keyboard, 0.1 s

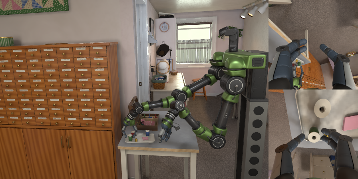R -65 748 1604, 0 100 0, 100 0 1, 44, tips 0 -31 146, 12 30 147, -12 30 147. L 156 644 1305, -25 97 4, -62 -13 -77, 35, tips 0 27 145, 12 -25 146, -12 -25 147. Base. Camera 1595, -1 23 97, 100 4 0

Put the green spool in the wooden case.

R> x5 thumb 0 4 0 index 0 -4 0 middle 0 -4 0
